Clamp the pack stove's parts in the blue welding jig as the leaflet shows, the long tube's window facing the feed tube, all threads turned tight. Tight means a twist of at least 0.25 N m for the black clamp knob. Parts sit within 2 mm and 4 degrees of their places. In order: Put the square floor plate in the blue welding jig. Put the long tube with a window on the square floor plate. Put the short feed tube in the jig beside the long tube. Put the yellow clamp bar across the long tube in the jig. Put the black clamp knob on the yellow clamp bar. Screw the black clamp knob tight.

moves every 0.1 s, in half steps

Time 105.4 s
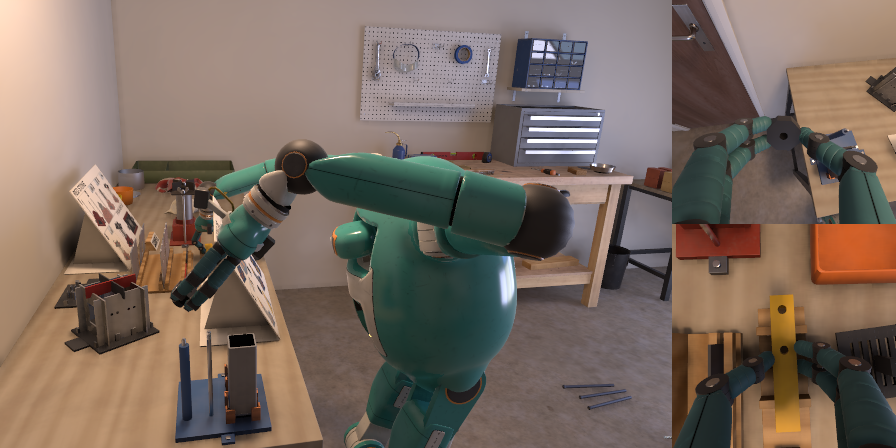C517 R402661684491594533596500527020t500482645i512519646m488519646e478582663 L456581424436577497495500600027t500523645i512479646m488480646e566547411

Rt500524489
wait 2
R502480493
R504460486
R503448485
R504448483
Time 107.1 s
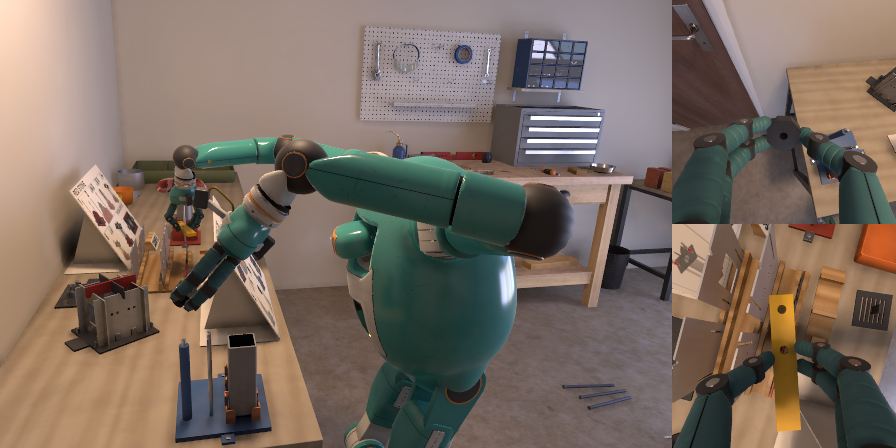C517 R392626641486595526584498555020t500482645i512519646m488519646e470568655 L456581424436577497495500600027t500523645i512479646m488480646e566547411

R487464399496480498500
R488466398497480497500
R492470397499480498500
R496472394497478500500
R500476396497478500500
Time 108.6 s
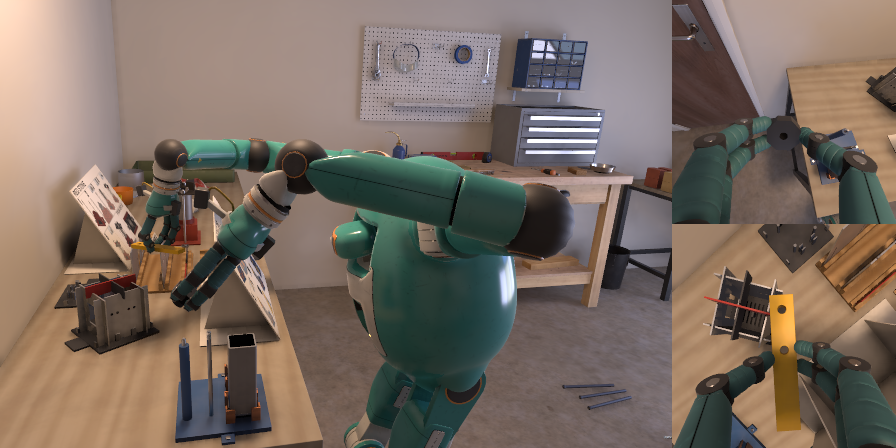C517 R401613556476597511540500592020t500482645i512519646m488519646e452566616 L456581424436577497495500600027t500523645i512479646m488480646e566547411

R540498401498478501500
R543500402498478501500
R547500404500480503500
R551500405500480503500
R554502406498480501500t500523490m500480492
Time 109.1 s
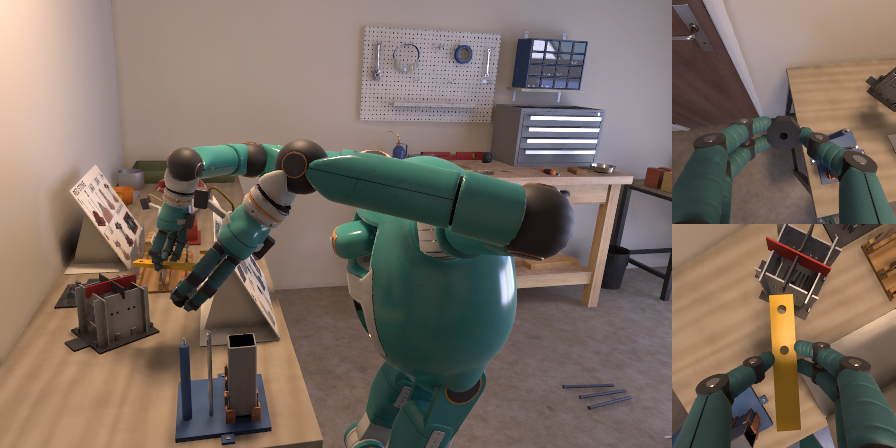C517 R414613530473596505521500598020t500482645i512519646m488519646e451566600 L456581424436577497495500600027t500523645i512479646m488480646e566547411

R557500409498478501500
R559500412501478502500
R563502414500480503500
R566502414500480503500
R567500418500480503500
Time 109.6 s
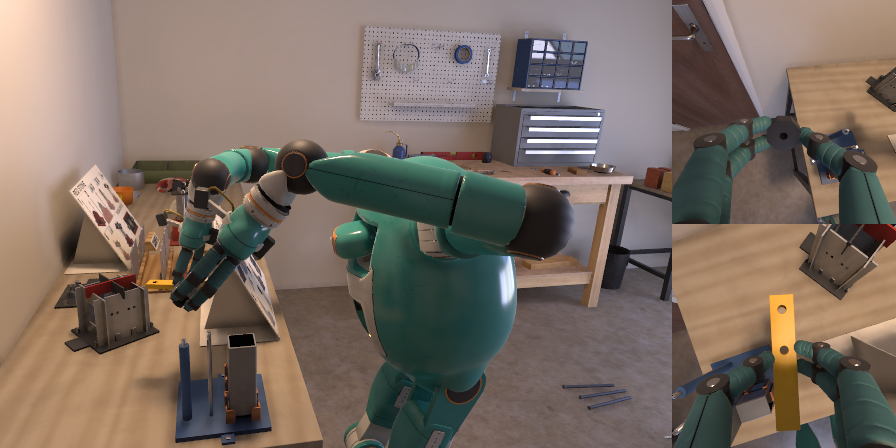C517 R429614508470595501503500600020t500482645i512519646m488519646e453566582 L456581424436577497495500600027t500523645i512479646m488480646e566547411

R571498420501478504500
R575500425501478504500
R578498425500480503500
R579496426500480503500
R577496433501480504500
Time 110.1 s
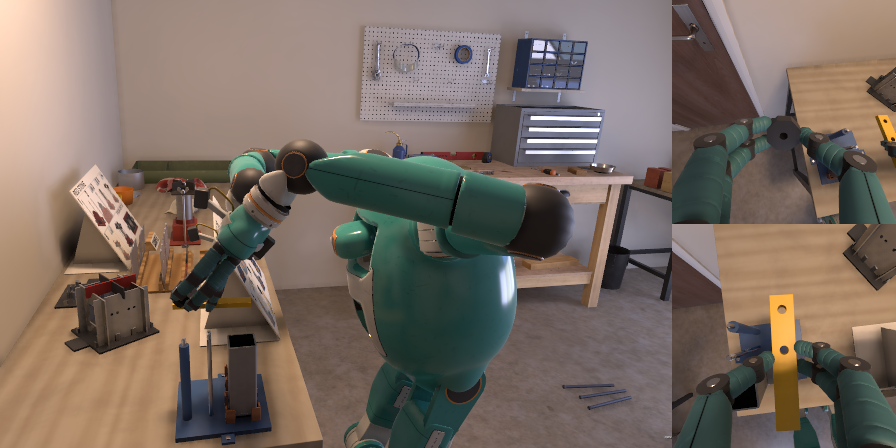C517 R451614486467594495482499598020t500482645i512519646m488519646e460564565 L456581424436577497495500600027t500523645i512479646m488480646e566547411

R560498453501486502500
R534496472501492502500
R514496489
R505498496 Li500523491
hold
hold
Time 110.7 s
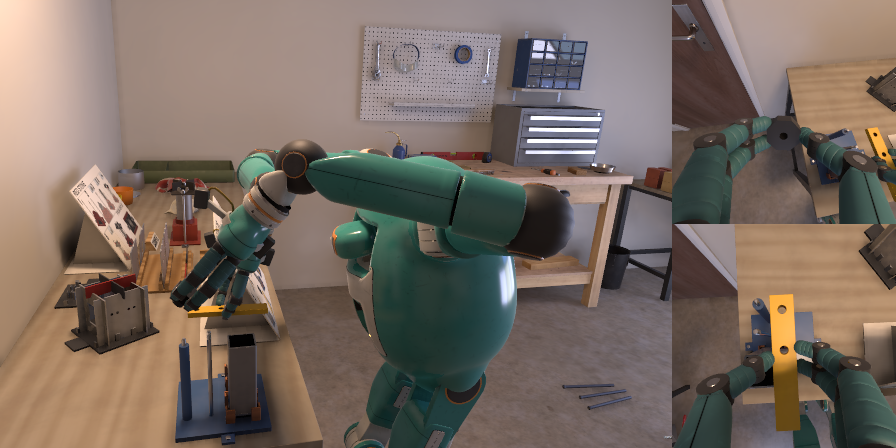C517 R458614480466594494477498597020t500482645i512519646m488519646e464564557 L456581424436577497495500600027t500523645i512478646m488480646e566547411

hold
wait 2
R493500480
R485502460499500498500
R484506453500498497500
R487508459
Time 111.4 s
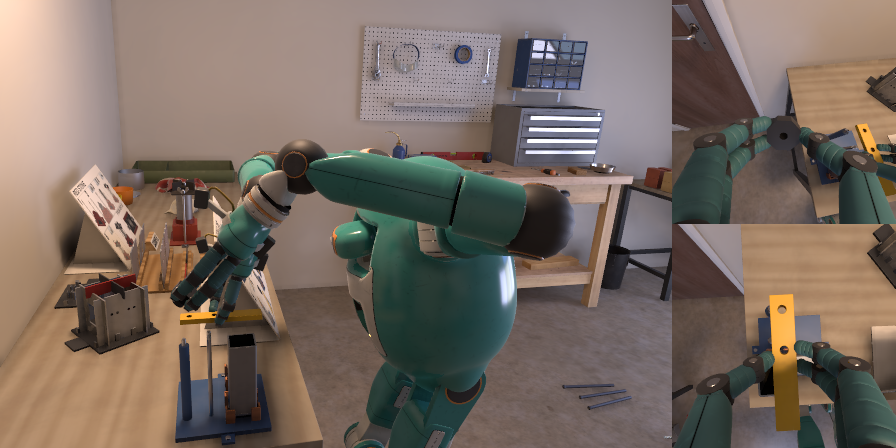C517 R456614475467594494477498597020t500482645i512519646m488519646e468564552 L456581424436577497495500600027t500523645i512478646m488480646e566547411

R492512475
R498514491
R500514500
R500514500
R500514500
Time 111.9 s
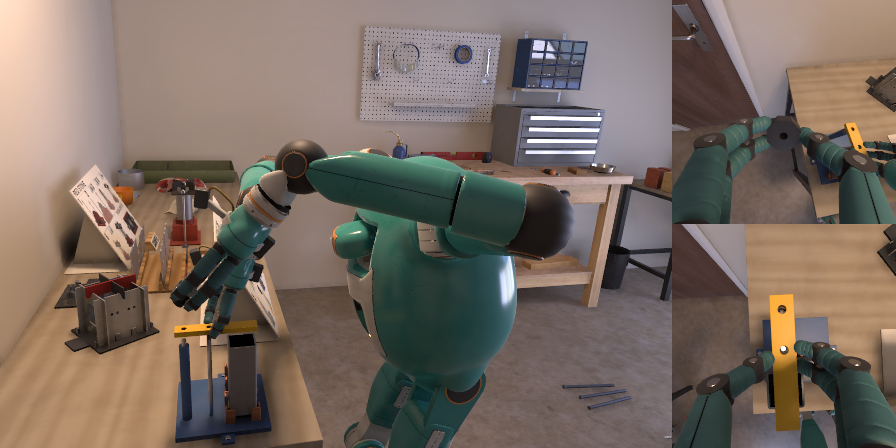C517 R454618470468594494476498597020t500482645i512519646m488519646e470566549 L456581424436577497495500600027t500523645i512478646m488480646e566547411

R500514500
R500512500
R501512502
R501514502
R500512500
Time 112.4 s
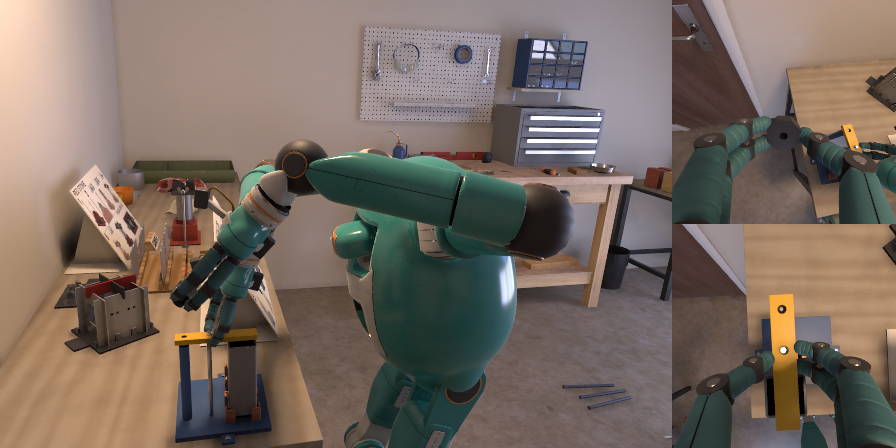C517 R454622470467594494476498597020t500482645i512519646m488519646e470568549 L456581424436577497495500600027t500523645i512478646m488480646e566547411

R500506500
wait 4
R500500500t500512496i500490497m500489496
Rt500499500i500499500m500499500
Rt500499500i500501500m500502500
Rt500498500i500503500m500503500
Rt500497500i500504500m500504500
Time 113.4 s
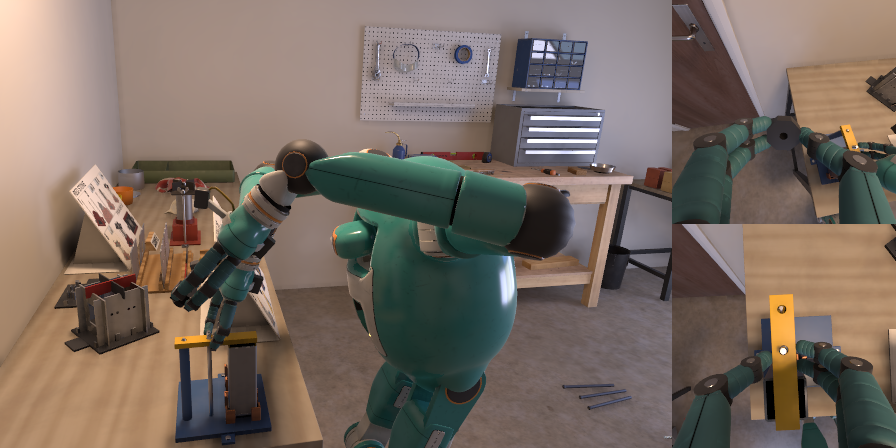C517 R454624470468594494476498597025t500479646i512521647m488521647e470569549 L456581424436577497495500600027t500523645i512478646m488480646e566547411

Rt500493500i500507500m500506500
Ri500505500
hold
hold
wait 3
R500478500
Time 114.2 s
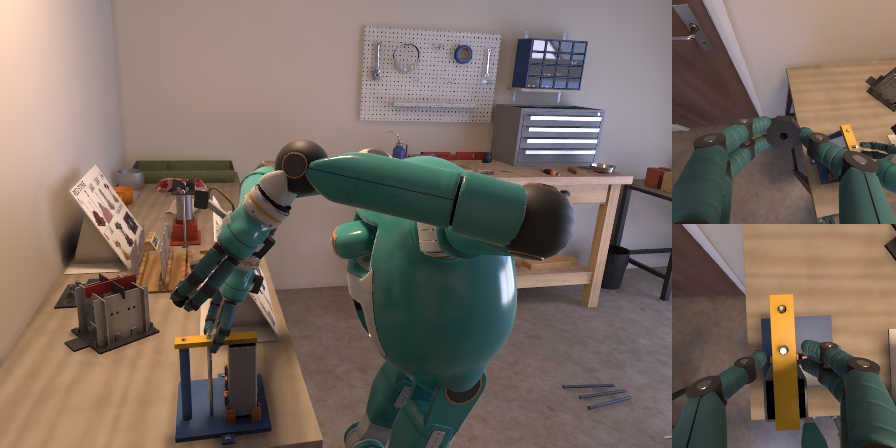C517 R454624470468594494476498597037t500472646i512527647m488527647e470569549 L456581424436577497495500600027t500523645i512478646m488480646e566547411

R500454503
R496438517
R491436536500498503500
R481442562498498504500
R477450582497498505500
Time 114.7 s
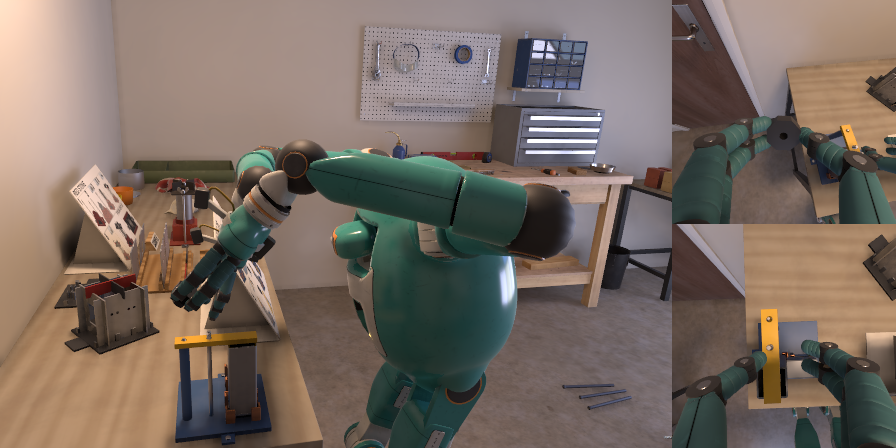C517 R452609478466594492475499597037t500472646i512527647m488527647e465561556 L456581424436576497496500600027t500523645i512478646m488480646e566547411

R474454591497498505500
R476456593499496506500
R476460593499496506500
R474462591498498504500
R474462594498498504500
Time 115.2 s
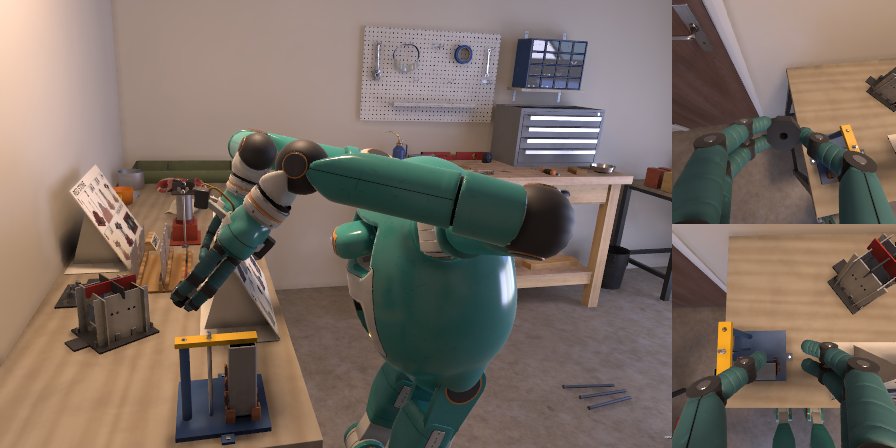C517 R446598500461591489472500596037t500472646i512527647m488527647e455555582 L456581424436576497496500600027t500523645i512478646m488480646e566547411

R474464597499498506500e484494597
R474468597498498507500
R473470595498496507500
R473468595499496506500
R474474597499498506500
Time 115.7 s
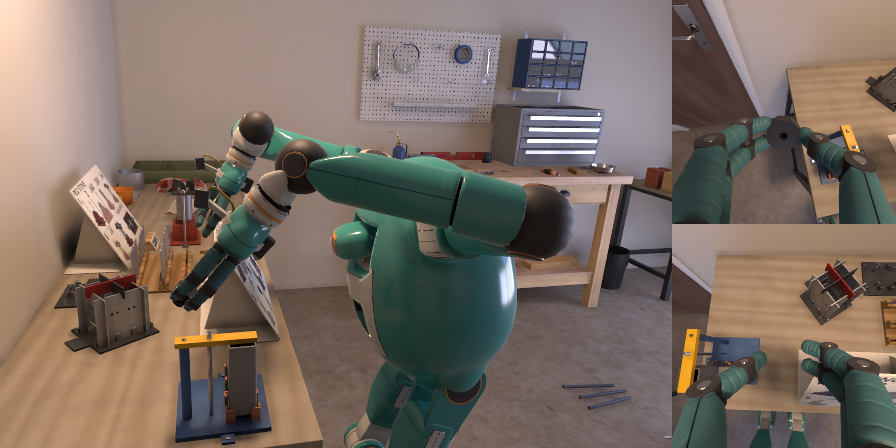C517 R438588529455588485469500595037t500472646i512527647m488527647e453553609 L456581424436576497496500600027t500523645i512478646m488480646e566547411

R474476597497498505500
R472478598497498505500
R472478601499498506500
R474482600499496506500
R474484600498496507500
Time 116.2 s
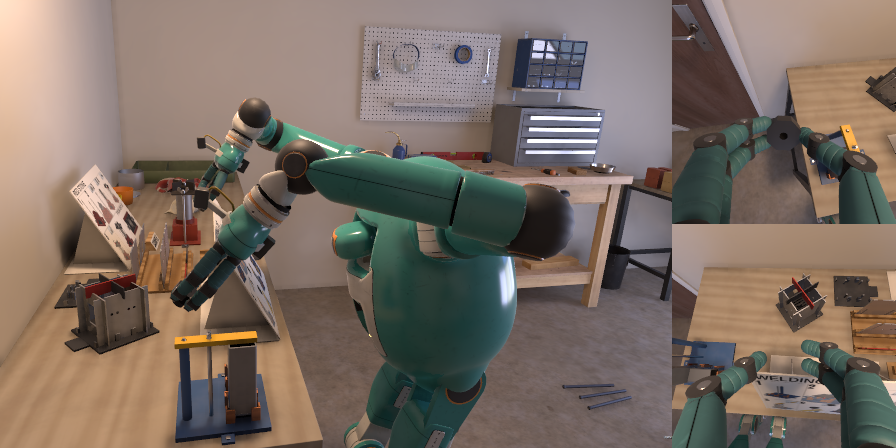C517 R430582555451585482467501594037t500472646i512527647m488527647e461554638 L456581424436576497496500600027t500523645i512478646m488480646e566547411

R472486598498498507500
R472488598498498507500
R472492601498498507500
R473494603499498506500e582490577
R473496603498498507500
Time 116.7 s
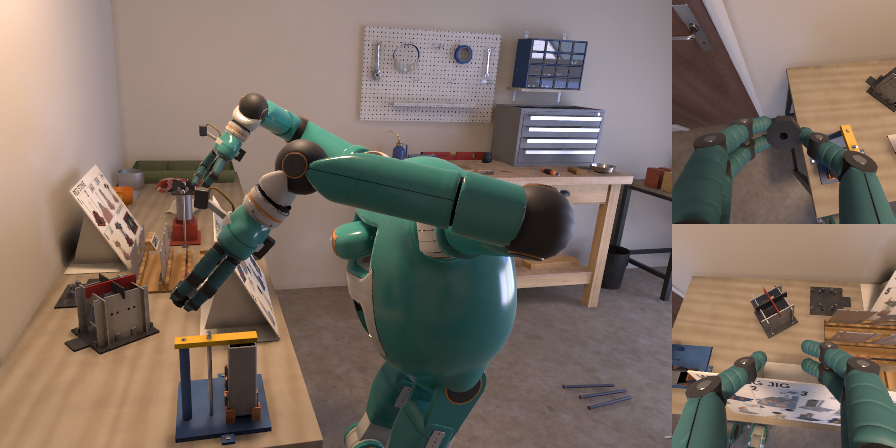C517 R423580580446582479464500593037t500472646i512527647m488527647e480554662 L456581424436576497496500600027t500523645i512478646m488480646e566548411

R474498600498498507500
R472502601498498507500
R471504602498496507500
R474506597498496507500
R482506572
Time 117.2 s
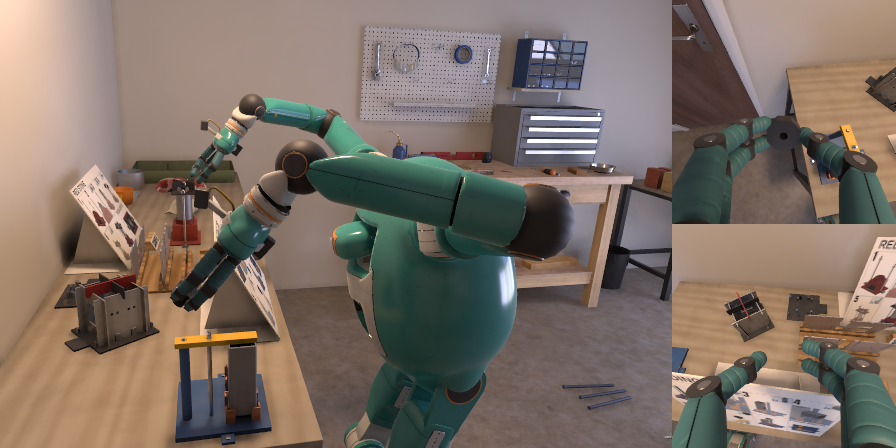C517 R416580607442578476462500592037t500472646i512527647m488527647e502549674 L456581424436576497496500600027t500523645i512478646m488480646e566548411

R489506543500500503500
R494504518
L498500501502498499500
L499500508510488497500
L497502515519478495500
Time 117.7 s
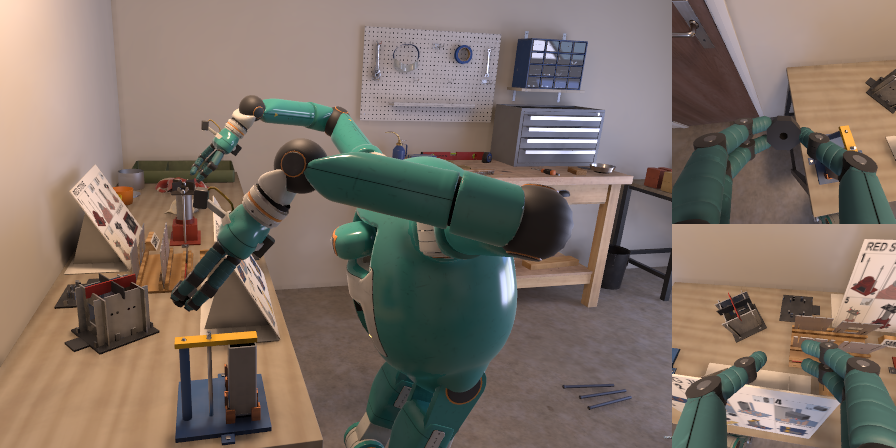C517 R413581615441577475461500592037t500472646i512527647m488527647e506548675 L456582424437577497492497600027t500523645i512478646m488480646e565548410

L495502519523472494500
L495502519523470494500
R500500500 L495502519522470492500t500473488i500522492m500520492
L497504518522470492500
L495506519522470492500
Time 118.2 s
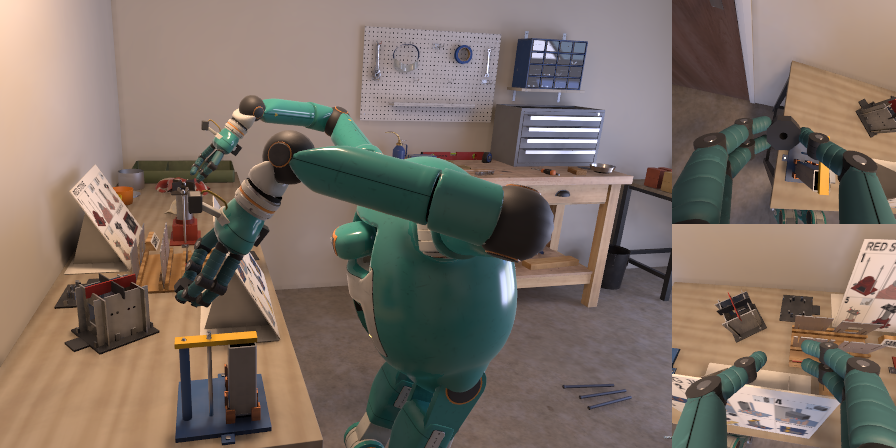C517 R413581615441577475461500592037t500472646i512527647m488527647e506548675 L455582429442581497467479592027t500523645i512478646m488480646e559548410

L497506518520470493500
L495506519520470493500
L495506519520470493500
L495506519520468493500
L497506518520468493500
